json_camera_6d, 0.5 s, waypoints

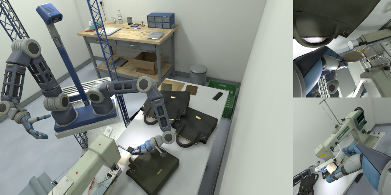R -472 133 781, 98 -2 20, 12 85 -52, 81, tips 13 -10 103, 18 89 104, 3 90 105, -11 90 102. L -78 302 896, -88 4 -47, 35 -61 -71, 0, tips 11 -37 105, 14 -45 106, 5 -38 52, -8 -36 47. Camera 1701, -12 -76 -64
{"right": {"position": [-0.472, 0.133, 0.781], "rotation": [0.159, -0.531, -0.833, 0.118, 0.848, -0.518], "gripper": 0.081, "thumb": [0.013, -0.010, 0.103], "index": [0.018, 0.089, 0.104], "middle": [0.003, 0.090, 0.105], "ring": [-0.011, 0.090, 0.102]}, "left": {"position": [-0.078, 0.302, 0.896], "rotation": [0.316, 0.792, -0.522, 0.347, -0.609, -0.714], "gripper": 0.000, "thumb": [0.011, -0.037, 0.105], "index": [0.014, -0.045, 0.106], "middle": [0.005, -0.038, 0.052], "ring": [-0.008, -0.036, 0.047]}}

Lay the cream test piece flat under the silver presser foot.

{"right": {"position": [-0.472, 0.133, 0.781], "rotation": [0.158, -0.531, -0.832, 0.118, 0.847, -0.518], "gripper": 0.081, "thumb": [0.013, -0.010, 0.103], "index": [0.018, 0.089, 0.104], "middle": [0.003, 0.090, 0.105], "ring": [-0.011, 0.090, 0.102]}, "left": {"position": [-0.088, 0.306, 0.883], "rotation": [0.316, 0.792, -0.522, 0.347, -0.609, -0.714], "gripper": 0.000, "thumb": [0.013, -0.049, 0.101], "index": [0.016, -0.030, 0.100], "middle": [0.005, -0.038, 0.052], "ring": [-0.008, -0.036, 0.047]}}
